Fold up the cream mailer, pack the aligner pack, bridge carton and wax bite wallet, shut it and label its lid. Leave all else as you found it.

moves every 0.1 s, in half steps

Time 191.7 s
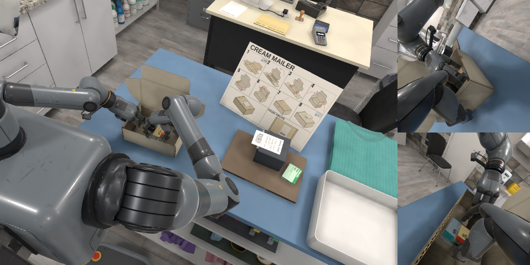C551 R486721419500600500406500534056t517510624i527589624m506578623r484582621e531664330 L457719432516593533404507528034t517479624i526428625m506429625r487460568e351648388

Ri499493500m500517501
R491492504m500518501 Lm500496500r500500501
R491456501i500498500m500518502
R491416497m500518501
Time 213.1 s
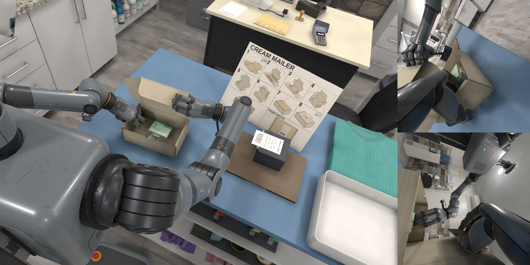C551 R503686429425526561437445445007t517537622i525560624m506561624r486558621e522664340 L458720431516593534404506528035t517479624i526428625m506428625r487460566e352649388

R512496497487504509500t500495501i500501500m500502500r500502500
R520486487478508514500t500493501i500505500m500504500r499507500
R538486482474512515500t500492501i501507500m500506500r499509500
R553490479471514514500t500493501i500505500r499508500
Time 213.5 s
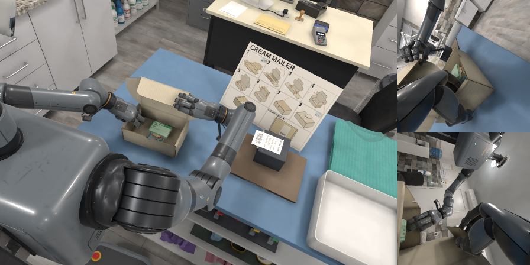C551 R506683427426527561439436454017t517531623i525565625m506564624r486562621e522668334 L458720431516592534404506528035t517479624i526428625m506428625r487460566e352649388

R561490476473514513500i500503500
R560490475474514515500e520510453
R558492479472514516500
R554494484473514518500i500499499
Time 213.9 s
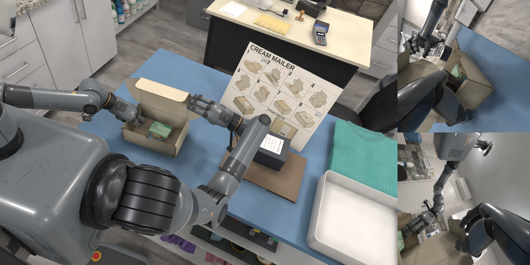C551 R520680420430533563443421478026t517525624i526569625m506568624r486568621e526670324 L458720431516592534404506528035t517479624i526428625m506428625r487460566e352649388

R552494485475514517500i500499500
R551494486475514517500
R551496486473514518500
R549494484476518518500t500497500i500503500m500503500r500503500
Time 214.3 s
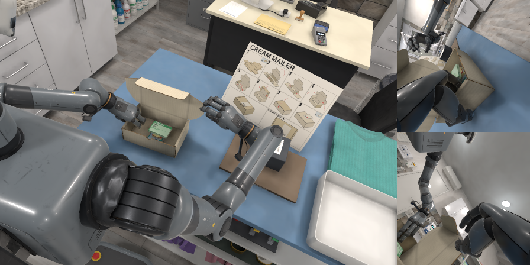C551 R530678415432537564453412500026t517525624i525568625m506568624r486568621e528671317 L458720431516592534404506528035t517479624i526428625m506428625r487460566e352649388

R547486476478532514500t500491500i501508500m500509500r499509500
R543480467482544512500t500486500i501513500m500514500r499514500
R535482472485550510500t500483500i502516500m500517500r499516500
R526488492485550510500t500486500i501514500m500514500r499514500e460518418
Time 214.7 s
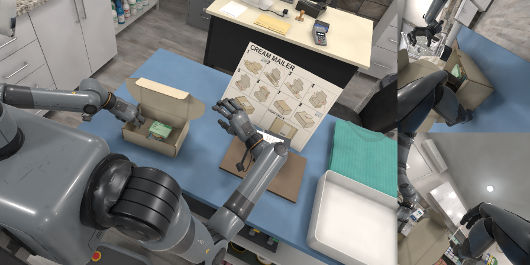C551 R540674409450541576465410525053t517512624i527581625m506582624r484582621e523676299 L458720431516592535404506528035t517479624i526428625m506428625r487460566e352649388

R512502528487542509500
R496516560490534507500
R488524580492532506500
R484528588492532506500
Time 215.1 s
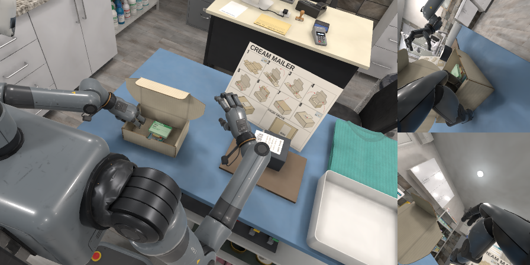C551 R541675416468545583478411540070t517504624i527590625m506590624r484590621e516679295 L458720431516593534404506528035t517479624i526428625m506428625r487460566e352649388

R482528589490532507500
R483528583489530505500
R489520555494518502500
hold
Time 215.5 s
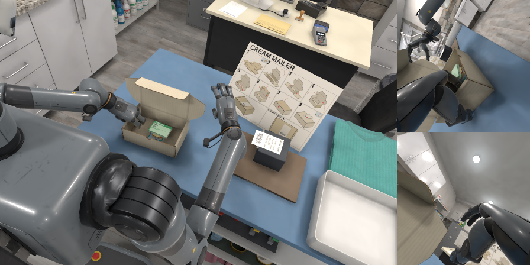C551 R537680432484549586492413549070t517503624i527590625m506590624r484590621e513680301 L458720431516592534404506528035t517479624i526428625m506428625r487460566e352649388

hold
hold
hold
hold
R503506508
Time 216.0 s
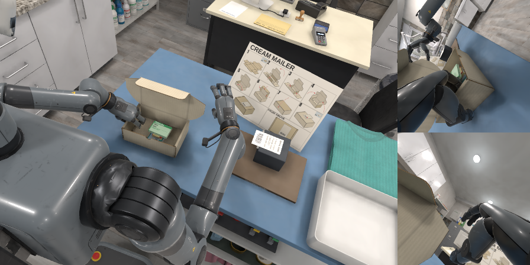C551 R537680433486550586492413549070t517503624i527590625m506590624r484590621e512680301 L458720431516592534404506528035t517479624i526428625m506428625r487460566e352649388

hold
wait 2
R482504517
R463504524498502501500
R460504519
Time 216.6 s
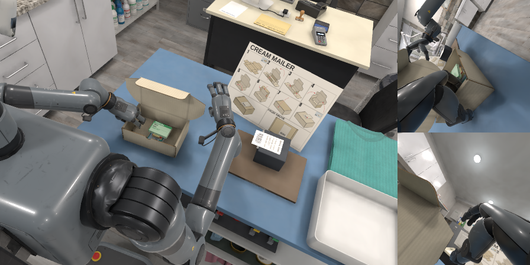C551 R533680435486550586492413549070t517503624i527590625m506590624r484590621e511681302 L458720431516592534404506528035t517479624i526428625m506428625r487460566e352649388

R465506509e492502488
R470504491
R471504478
R467504479
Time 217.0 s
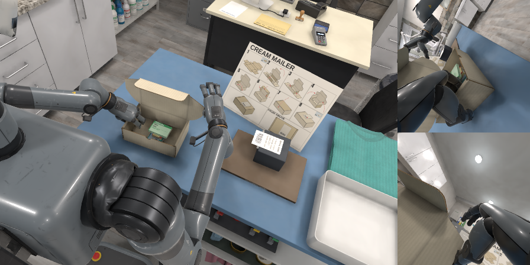C551 R526680432487550586492413549071t513502623i527590625m506590624r484590621e509681297 L458720431516592535404506528035t517479624i526428625m506428625r487461566e352649388

R460504483t505502501
R455504489t507502501
R456504495501498502500t507503501 L497532499
R465502502501488502500t506503500
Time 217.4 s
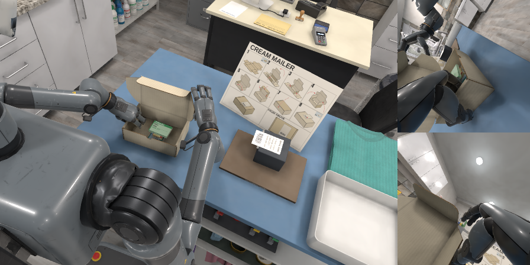C551 R518680428486550586491413549071t517503624i527590625m506590624r484590621e505682291 L458720431516592534404506528035t517479624i526428625m506428625r487460566e352649388

R474498508504476502500 Lr500498510
R481496510504470502500t503502500
R483498511504468502500 L500532500
R486502512504468502500
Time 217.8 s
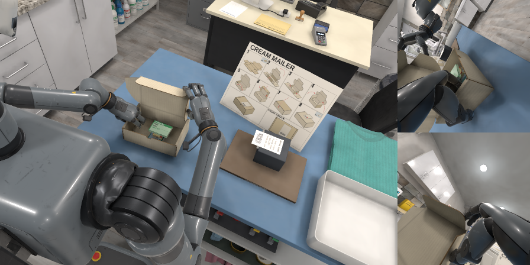C551 R512679428468548582482412544071t519502623i527590625m506590624r484590621e510681295 L458720431516593534404506528035t517479624i526428625m506428625r487460566e352649388

R489508512501468502500t501503501
R489512512498468501500 Lr500498509
R492512513498472501500
R495520511498482501500t500502500
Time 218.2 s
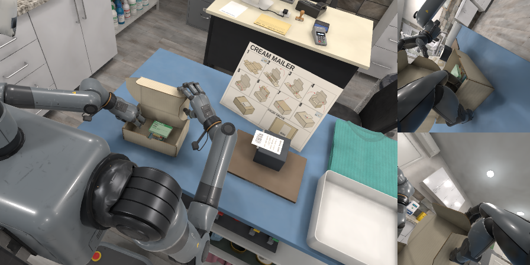C551 R508680429450547573473412538069t519505624i527590625m506590624r484590621e515679304 L458720431516593534404506528035t517479624i526428625m506428625r487460566e352649388

R498528508
R500530507
R500530507t499500500i500498500 L497528499
R501524509i500497500 L497508499
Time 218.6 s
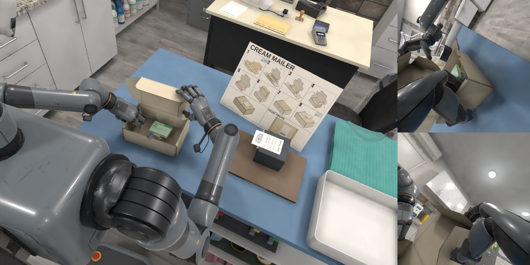C551 R508684429447546571472411537071t518505624i528593625m506593624r484590621e514679306 L458719431516593534404506528035t517479624i526428625m506428625r487460566e352649388

Rt499499500i500496500m500497501 L497482499492498503500
Rt499500500i500497501m500498501r500499500 L495452496485490491500r500499506
Rt500505500i500496501m500496501r500497500 L488428496478482478500r500500499
R496508501t500506500i500495501 L472426494475476473500r500501495
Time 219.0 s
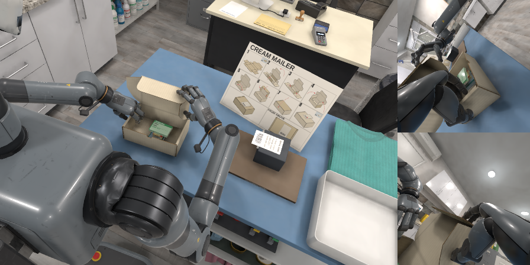C551 R509685430447546571473411537073t517506624i528593625m506597624r484590621e514680306 L457710430520594526403515520035t517479624i526428625m506428625r487459574e347645387

R494508502r500500499 L460434498474476472500r500501494
L446446505473476470500r500501495
Rr500499500 L436458511473476470500
L438462519476476470500
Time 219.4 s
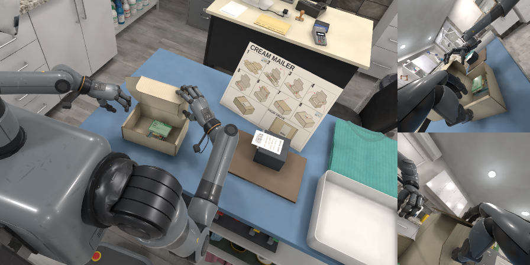C551 R508685430447546571472411537070t516508624i528593625m506597624r484590621e514679306 L445697430537592513408538496035t517479624i526428625m506428625r487460567e333637380

R501508502 L449464529483474471500
L470470546496472469500
L492476560508468468500
L506478570512466468500
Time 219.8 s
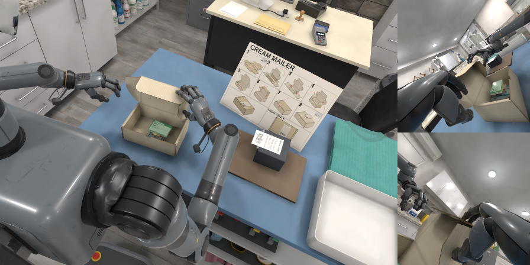C551 R508685430447546571472411537070t516508624i528592625m506597624r484590621e514679306 L439689439554581520422558476035t517479624i526428625m506428625r487460567e329639371

L512478573517466467500
L514478575517466467500
Rr500499500 L514476575517464467500
L514476575517464467500
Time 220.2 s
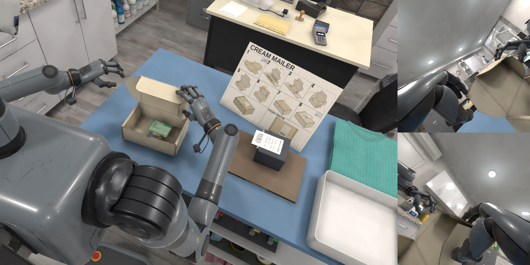C551 R508685430447547571472411537070t516508624i528592625m506597624r484590621e514679306 L442683456564563545447578467035t517479624i526428625m506428625r487460567e338658365

L512480569516468470500e606602454
L507492543510478482500e574562470
Le530522487
hold
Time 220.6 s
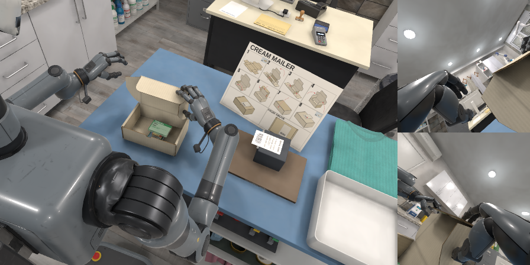C551 R508685430447546571472411537070t516508624i528592625m506597625r484590621e514680306 L444680466564550559464587466035t517479624i526428625m506428625r487460567e353672358

hold
hold
Lt500503500i500495501m500498500
Lt500514501i501484502m500490501r500501513
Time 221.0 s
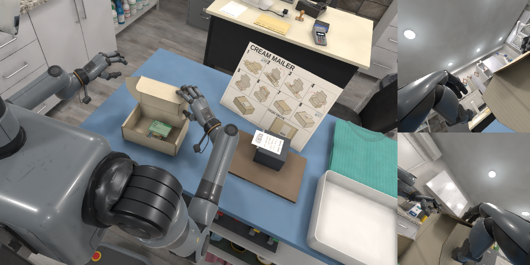C551 R508685430447547571472411537070t516508624i528592625m506597625r484590621e514679306 L443680466564550559464587466039t517480624i526425626m506426625r487460568e353672358

Lt500525501i502477501m500478502r500492536
Lt500528498i503473497m500476501r497456552
Lt500520497m500477499r495439540
Lm500485498r496449516
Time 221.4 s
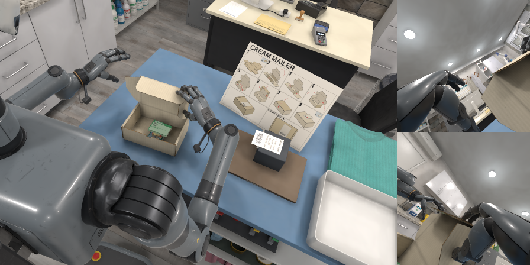C551 R508685430447547571472411537070t516508624i528592625m506597625r484590621e514679306 L443680466564550559464587466096t517510623i529396624m506398626r484413624e353672358

Lt500504499
Li500499500r499487497
Lt500497501i499507501m500502499r500498498
L504502502t500491502i499514502m500508500r501506499
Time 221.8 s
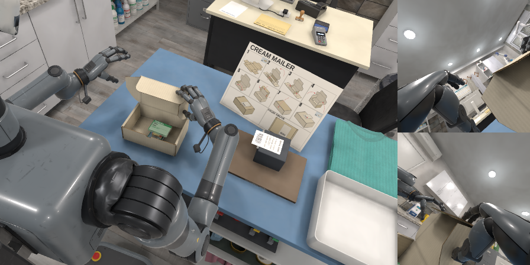C551 R508685430447547571472411537070t516508624i528592625m506597625r484590621e514679306 L444680466564550559464587466096t517511623i529399625m506395624r482398621e353672358

L509502503t500489501i499514501m500512500r501512500
L514500503t500489500i500505500m500513500r500505500
L513500501t500497500i500503500m500505500r500505500
L511502502t500496500m500505500r500504500
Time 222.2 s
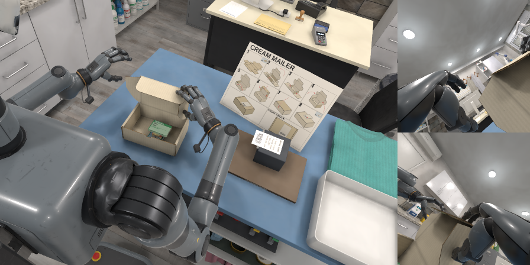C551 R508685430447547571472411537070t516508624i528592625m506597625r484590621e514679306 L446680466564550559464587466076t517500624i528409625m506407625r483407621e354672360

L511502502500498500500t500496500i500503500m500501500
L513502501t500498500i500501500m500502500
L513502501t500498500i500501500m500501500
L512502504t500500499
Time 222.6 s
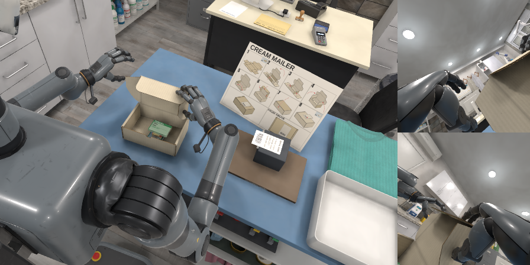C551 R508685430447547571472411537070t516508624i528592625m506597625r484590621e514679306 L449681466563550560464587466070t517497624i527411625m506409625r484410621e354671361

L512502504t500499500m500501500
L513502501
L513502498
L519500492
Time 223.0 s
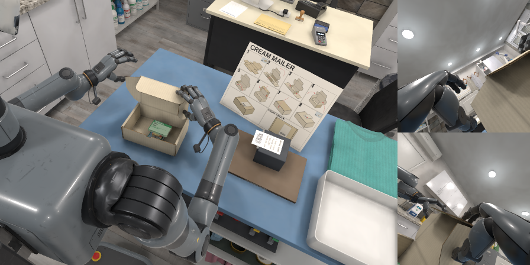C551 R508685430447547571472411537070t516508624i528592625m506597625r484590621e514679306 L452681466563550560464587466069t517496624i527411625m506410625r484410621e355671363

L522500483t500501500
L516504470i500499500
L508506461
L512506456
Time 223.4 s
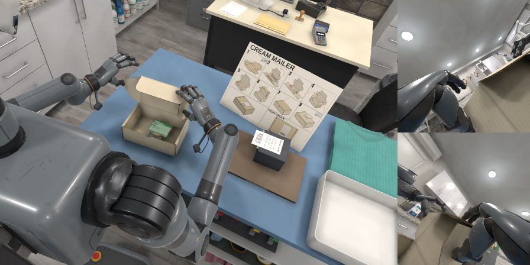C551 R508685430447547571472411537070t516508624i528592625m506597624r484590621e514679306 L454681459563550560464587466070t513496623i528410625m506410625r484410621e350668364

L519506456t505500500
Rm500495500 L527506458497500499500
L531504463499502498500t507499501
L528494474502512496500t506499501
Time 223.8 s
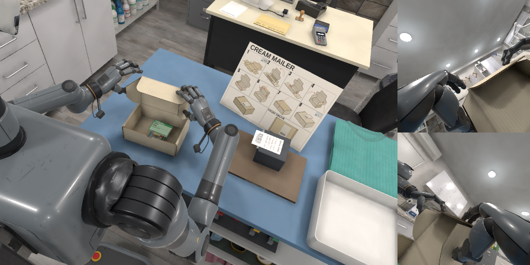C551 R508685430447546571472411537069t516509624i528592625m506597624r484590621e514679306 L459681451564550558463587467071t517497623i528410625m506410625r484410621e347666364

L523488485502524496500e554556448
Rt501502500 L518490491502528496500e580566435
Rt501501500i500497500 L514496493501530497500t502497500e572548460
L514498493501530497500e547520495
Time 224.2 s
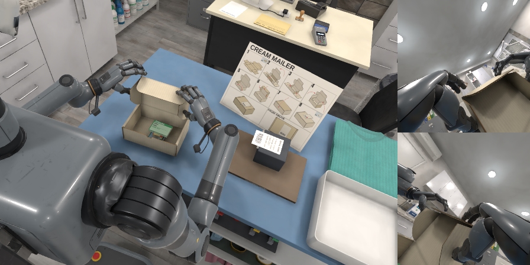C551 R508685430447546571472411537069t516508624i528592625m506597624r484590621e514680306 L463680448576548544458588477073t518499623i528410625m506410625r484410621e360677354

Rt501500500m500496500 L514500493501530497500e527504518
Ri500498500 L514502493501532497500t502495501e519496528
Rt501499500 L513504494499530498500e518494531
Rt501499500i500499500 L509510496500518500500t502495501
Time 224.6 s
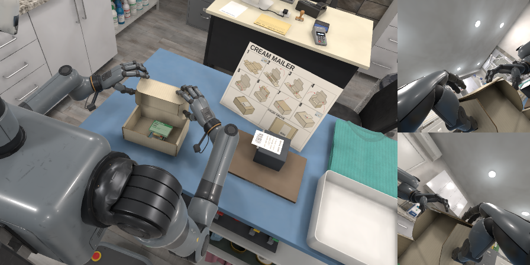C551 R508685430447547571472411537070t516508624i528592625m506597624r484590621e514679306 L465680446584547528456588486071t517498624i528410625m506410625r484410621e365676359

Rt501498500 L506520498
Rr500499500 L503524501t501497500
R498510501502502499500r500499500 L500526500
R493512497511500495500t501500500 L497522485511500495500
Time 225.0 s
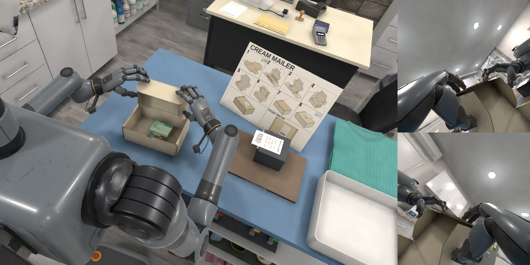C551 R508685429448545572472411535071t516506623i528592625m506597624r484590621e514680306 L465684445585546526456589489068t518493624i528410625m506408624r484410621e367677359

R487516492523498492500t501501500i500497500 L495522470525500491500t500501500
R484524479525500491500 L490526463527498490500t501502500m500503500
R485530469522500490500e484508479 L487528463523498492500t501502500i500501500m500504500
R486532464515500490500i500499501e493504471 L486530464518498498500m500506500
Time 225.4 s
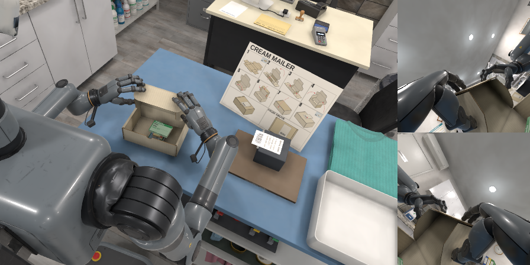C551 R505688424450534580465408517071t516507623i528592624m506598623r483591621e509681304 L463688436588534534462592506072t517496624i528410625m506405624r483408621e372681349

R489534464506502491500t500499500r500499500e490504466 L484530465511498502500t500497500m500502500r500501500
R490534466495504489500r500499500 L482532469502498511500t500493500i500502500m500504500r500501500
R492532467484506487500t501503500i500497500r500499500 L481532472495494518500t500492500
R495532470475510488500t501506500i500496500m500491501 L482530473489490524500t501493500i500503500r500502500
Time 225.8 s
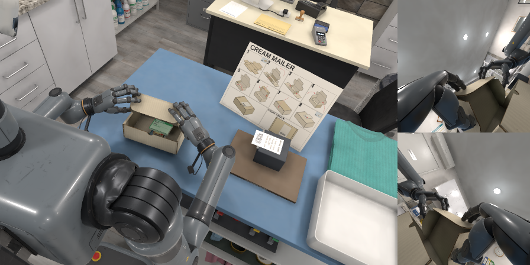C551 R504692416454538580460411520073t516506623i528591625m506600623r483593621e507682294 L460692429585538537456589508068t516491624i527412625m506402624r483406621e368681341

R495528474472514490500 L486526476483484525500t501493500i500504500m500508501e439484469
R495522474470518491500i500497500m500491501 L489520476482482527500t501497500i500503500r500502500
R495516474470520491500t500504500i500497500m500492501 L491516475483482525500i500501500m500506500
R496508479475516490500t500492501i500502500m500493501r500498500 L492508481485484522500t500510500i500495500
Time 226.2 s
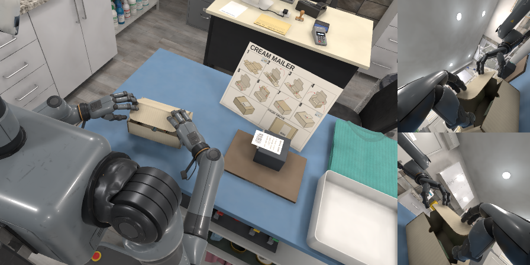C551 R502697409468560574457422545061t517512623i527587625m506594624r483591621e508679281 L456697423569560541438578489059t517487624i527415625m506408625r483409621e353677336

R497504488478512493500t500492500m500493500 L494504487485488517500r500501500e455476508
R499502496486508497500m500494500r500499500 L498502494491492511500m500503500e483490499
hold
Rm500495500 L501502502500500500500m500501500
